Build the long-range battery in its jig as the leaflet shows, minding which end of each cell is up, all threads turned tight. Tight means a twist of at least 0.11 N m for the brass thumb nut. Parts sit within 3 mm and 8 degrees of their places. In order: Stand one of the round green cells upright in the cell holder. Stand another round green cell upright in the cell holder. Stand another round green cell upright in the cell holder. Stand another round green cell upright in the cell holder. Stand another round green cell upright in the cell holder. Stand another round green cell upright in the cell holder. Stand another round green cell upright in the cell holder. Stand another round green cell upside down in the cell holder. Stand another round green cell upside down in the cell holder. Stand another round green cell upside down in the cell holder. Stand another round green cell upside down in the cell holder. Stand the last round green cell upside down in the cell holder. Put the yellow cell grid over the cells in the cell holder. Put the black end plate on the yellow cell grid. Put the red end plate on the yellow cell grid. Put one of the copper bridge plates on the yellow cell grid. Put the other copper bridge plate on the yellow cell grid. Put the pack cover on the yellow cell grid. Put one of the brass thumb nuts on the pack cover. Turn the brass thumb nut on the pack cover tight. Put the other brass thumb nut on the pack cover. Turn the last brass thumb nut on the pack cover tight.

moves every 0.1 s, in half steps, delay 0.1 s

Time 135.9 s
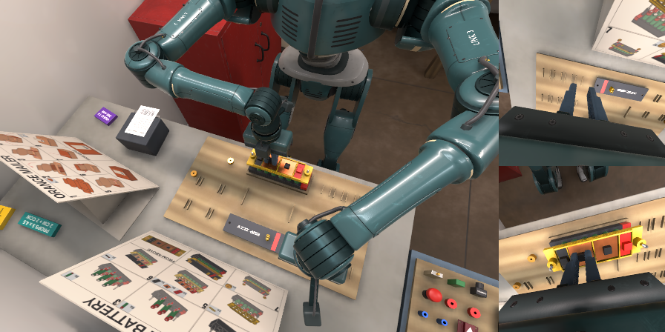C564 R501653325502600496592497462013e433595364 L516641259500600500408500540022e577573301

R501504497508500503500
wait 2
R500502500500500500500
hold
R500502500500500500510 L498500501
R500502500500500500508 L487496510
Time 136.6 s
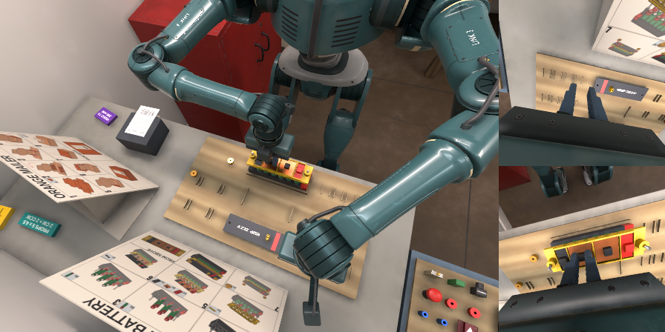C564 R501653325500600500592500462013e434595362 L516641259500600500408500540022e577573301

R500498500 L471496524
R496484502 L447516543
R490466502500498500513 L429544558e450512511
R461458511500490500500 L423566563
R431458522500482500500 L431572557
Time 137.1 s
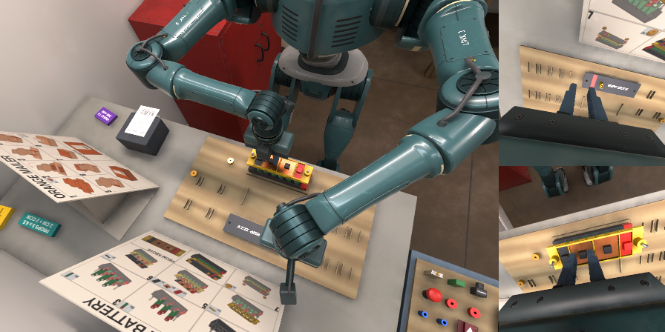C564 R499649326500600500593500463029e432592364 L504646268500600500408500540022e567576304

R405466533500478500500 L452566541
R392476537500476500500 L473550523
R394486536500476500500 L490528507
R405492533500480500500
R429496527502488499500
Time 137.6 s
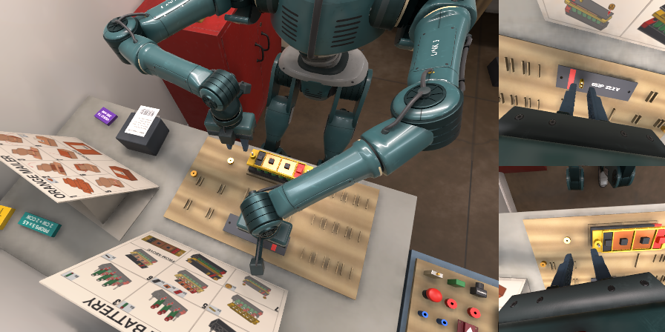C564 R474642334500600499598500483034e415589387 L495659276500600500408500540022e560582305

R452500519503494501500
R475500509501498502500
hold
hold
hold
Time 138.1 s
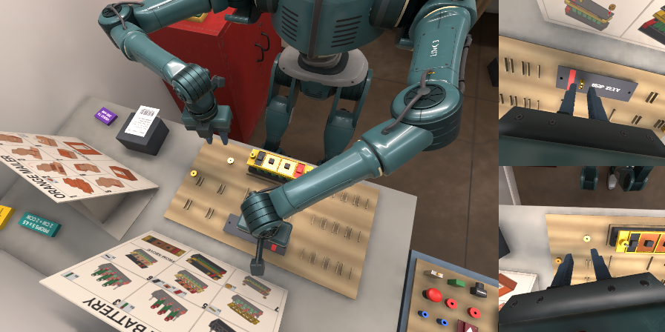C564 R465642337500600500599500487034e413588393 L495659276500600500408500540022e560582305

L501510502
L501520502
L501528502
L500528500499500498500
L500526500
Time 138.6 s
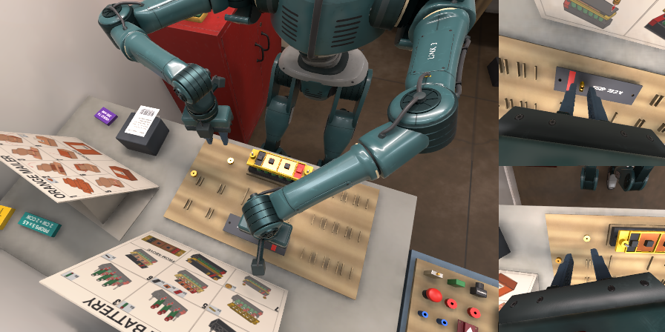C564 R465642337500600500599500487034e413588392 L495664276500600500408500540022e560585306

L500522500
L500512500
L500506500
L500502500
hold
